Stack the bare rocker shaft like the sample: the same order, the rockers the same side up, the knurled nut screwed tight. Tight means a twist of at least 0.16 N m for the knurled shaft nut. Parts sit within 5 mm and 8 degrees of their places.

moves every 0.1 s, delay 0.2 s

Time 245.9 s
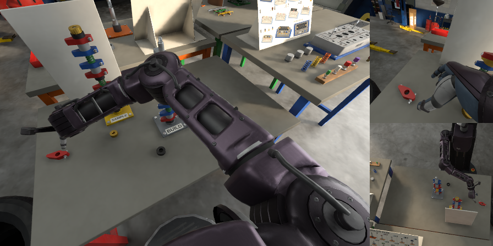C552 R394614325454587481463500593044t512501605i512578605m505537562r492533556l482533550e489551322 E472552

R493518498
hold
hold
R501499500
hold
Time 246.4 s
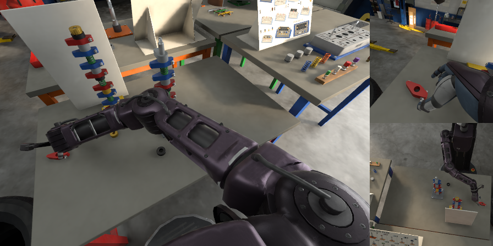C552 R388625322453587482464500593044t512501605i512578605m505537562r492533556l482533550e482568315 E472552

R496502498t500511500i500488500
R488507495e490513487
R482514493t500510500i500489500e485522478
R483519493t500507500i500495500e486524476
R489519495501499500500t501501500i501495500e490520480
R495515497t500501500i500499500e495515487
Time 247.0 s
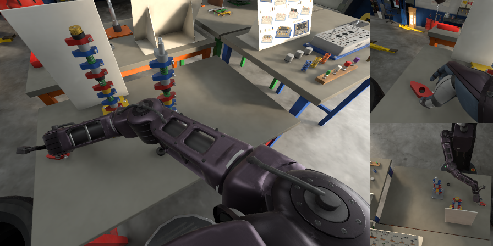C552 R383628321454587482464501593027t512511605i512565605m505537562r492533556l482533550e479572311 E472552

R499509499i500498500e498510493
R500504499t500509499i500491499m500500499r500501499l500500499
Rt500502500i500501500m500500501r500501500l501500500
hold
Rm500500501l500500501
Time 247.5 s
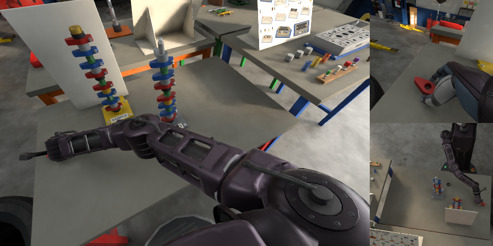C552 R381633320454587482463500593019t513516604i513559605m505537562r492534555l482533550e476579305 E472552

Ri500502500
hold
R501499500
R501499501
hold
hold
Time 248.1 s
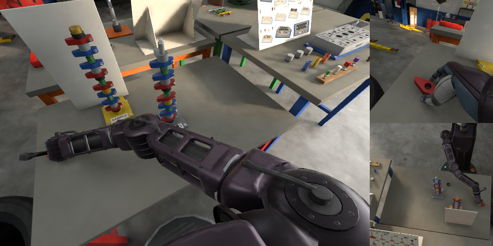C552 R381633320454587482463500593023t513515605i513563605m505537563r492534556l482533550e476579305 E472552

hold
Rt500506500i500495500
hold
Rt500506500i500495500
Rt500506500i500495500
Rt500501500i500495500
Rt500505499i500495499m500500499l500500499
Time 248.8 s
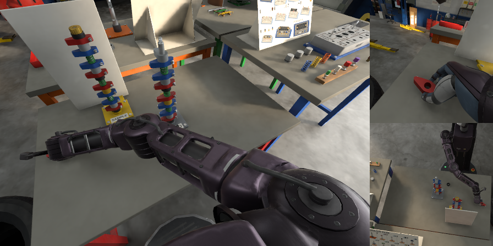C552 R381633320454587482463500593016t513520605i513559605m505537563r492534556l482533550e477579305 E472552

Rt501513496i502487496m500500497r500500498l500500498
Rt502521493i503481493l501500498
R500498498t502522493i503481493m500500497r500500498l501501498
R500494497t502522493i503480493m500500497r500500498l501501498
R500488497r500500498e502500503
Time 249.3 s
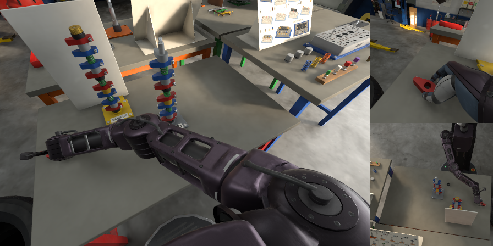C552 R381633320454587482463500593012t512522604i513557605m506537560r492534554l482533549e477579305 E472552

R500481498m500500497r500500498l500500498e503498505
R501476500r500500498l500500498
R504471501500499500500
R512465504500498500500t503521493m500500498r500500498l500500498
R522459507500497500500
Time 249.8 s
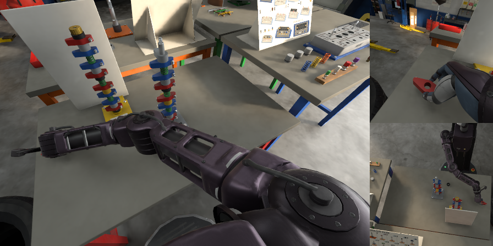C552 R382626320454587482463500593012t512522604i514557605m506537556r492534551l482534546e478578307 E472552

R532456512500497500500e533477536
R538455514t504521493m500501498r500501498l500501499e537476535
R540458514499498500500e538477531
R540459514499497500500e539477527
R541459515e542470525
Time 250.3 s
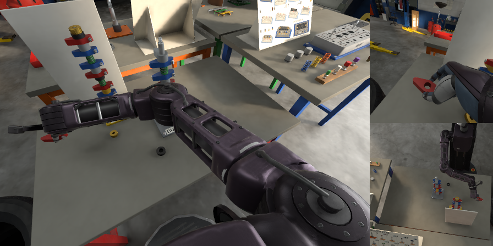C552 R394606325454587481460499592012t512522604i514557605m506537554r492535549l482534544e490569321 E472552

R541459515500498500500r500501499l500501499
R540458514500498500500
R539457514500498499500
R538456514500498499500
R538456513e539475507
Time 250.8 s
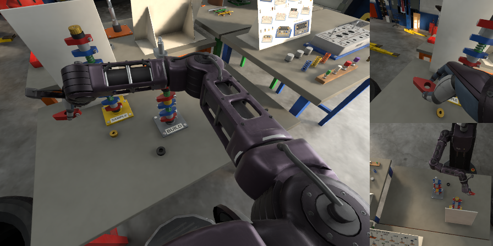C552 R414586332454586479457499590013t513522604i514557605m506538553r492536547l482536543e509556332 E472552

R537456513500498500500e537475504
R537455513499498500500e536477502
R537455513499498500500e534480500
R537455513500498499500e532480498
R537457514500498499500e532477495
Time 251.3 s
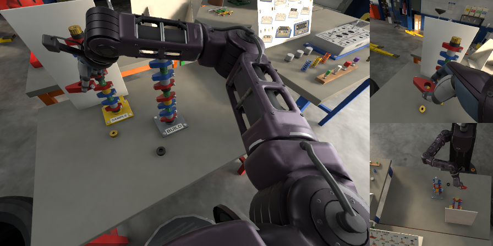C552 R432566339455586477455500589013t513522604i514557605m506538553r492536547l482536543e527545335 E472552

R538457514e534473492
R540459515500498500500e535474490
R542462516e534482490
R545468517500498500500e536486488
R548475519500498500500e535492488
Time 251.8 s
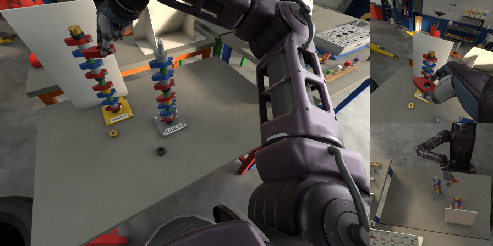C552 R451545347456587476452500588013t513522604i514557605m506538553r492536547l482536543e544534332 E472552

R551485520500497500500e536501489
R552496521500497499500e534510490
R546506518500497499500
R534513514500497499500
R519512508
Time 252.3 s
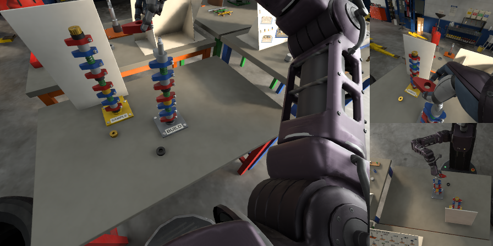C552 R475537357457587474448500586013t513522604i514557605m506538553r492536547l482536543e560532327 E472552

R508507503500499500500
hold
hold
hold
hold
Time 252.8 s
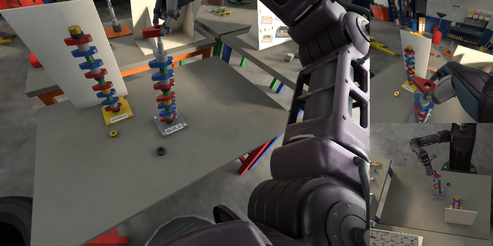C552 R483541360458587473446500584013t513522604i514557605m506538553r492536547l482536543e567536325 E472552

hold
R498499498
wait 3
R500503500500499500500
R501507501
R501509501500499500500
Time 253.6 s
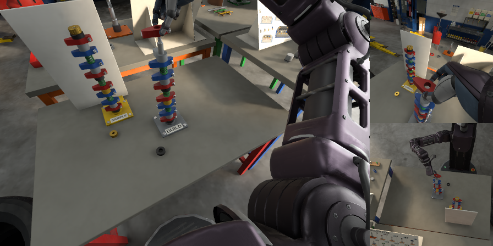C552 R482541360458587473446500584013t513522604i514557605m506538553r492536547l482536543e567536325 E472552

R500510499
R500510498
R500512498
R500516499
R499520499
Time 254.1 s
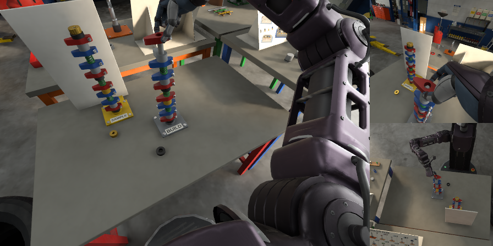C552 R483546360458587473445500584013t513522604i514557605m506538553r492536547l482536543e568538325 E472552

R499517499
R499509499t504521493
hold
hold
hold
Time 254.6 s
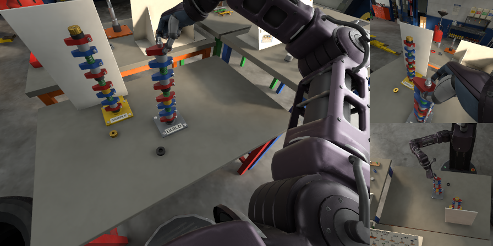C552 R483553360458587473445500584013t513522604i513557605m506538553r492536547l482536543e570542324 E472552

Rt502511497i501490497
R499498498t499500500i500500501
R499497498t500498500i500502500
R499495499t500496500i500504500
R502490501t500489500i500510500m500499502r500500501l500500501
